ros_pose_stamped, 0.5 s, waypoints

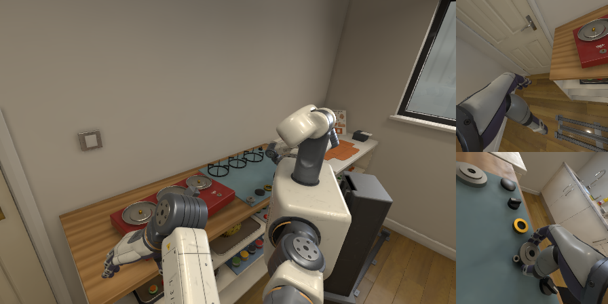R 48 -675 23, 0 0 -100, -98 -21 0, 52, tips 15 13 125, 24 79 125, 6 80 126, -9 40 59, -21 40 54. L 399 301 291, 0 0 -100, -100 0 0, 96, tips 15 12 123, 21 -106 124, 4 -106 125, -13 -107 122, -28 -104 102. Base. Camera 163 598 754, 18 -89 -42, -97 -22 6
right_pose: {position: {x: 0.0477, y: -0.6747, z: 0.0230}, orientation: {x: -0.777, y: 0.629, z: 0.001, w: 0.001}}
right_gripper: {position: 0.0518}
right_thumb: {thumb_x: 0.0147, thumb_y: 0.0125, thumb_z: 0.1247}
right_index: {index_x: 0.0242, index_y: 0.0789, index_z: 0.1254}
right_middle: {middle_x: 0.0062, middle_y: 0.0797, middle_z: 0.1256}
right_ring: {ring_x: -0.0093, ring_y: 0.0397, ring_z: 0.0589}
right_little: {little_x: -0.0209, little_y: 0.0395, little_z: 0.0536}
left_pose: {position: {x: 0.3994, y: 0.3008, z: 0.2914}, orientation: {x: 0.708, y: -0.706, z: 0.000, w: 0.000}}
left_gripper: {position: 0.0960}
left_thumb: {thumb_x: 0.0151, thumb_y: 0.0120, thumb_z: 0.1231}
left_index: {index_x: 0.0211, index_y: -0.1057, index_z: 0.1242}
left_middle: {middle_x: 0.0040, middle_y: -0.1062, middle_z: 0.1253}
left_ring: {ring_x: -0.0125, ring_y: -0.1069, ring_z: 0.1215}
left_little: {little_x: -0.0281, little_y: -0.1044, little_z: 0.1022}
base: {forward: 0.0000, left: 0.0000, turn_left: 0.000}

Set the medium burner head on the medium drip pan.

right_pose: {position: {x: 0.0625, y: -0.6637, z: 0.0727}, orientation: {x: -0.796, y: 0.605, z: 0.001, w: 0.002}}
right_gripper: {position: 0.0349}
right_thumb: {thumb_x: 0.0166, thumb_y: 0.0402, thumb_z: 0.1186}
right_index: {index_x: 0.0229, index_y: 0.0661, index_z: 0.1234}
right_middle: {middle_x: 0.0063, middle_y: 0.0668, middle_z: 0.1225}
right_ring: {ring_x: -0.0101, ring_y: 0.0411, ring_z: 0.0594}
right_little: {little_x: -0.0213, little_y: 0.0403, little_z: 0.0536}
left_pose: {position: {x: 0.3995, y: 0.3006, z: 0.2914}, orientation: {x: 0.708, y: -0.707, z: 0.000, w: 0.000}}
